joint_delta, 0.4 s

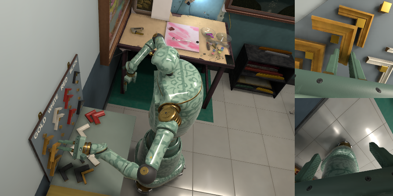R joints 29 83 -59 126 79 -74 103, 300 -377 -8, 0 1 -100, -56 -83 0, 110. L joints 66 70 -78 108 -30 -48 -2, 636 366 269, 99 -4 10, -9 -70 71, 22. Torso joints 280. Base. Camera 322 1000 1389, -9 -67 -74, -99 0 12

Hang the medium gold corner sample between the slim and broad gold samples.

R500500500499500500500500 L509465501450487522490478
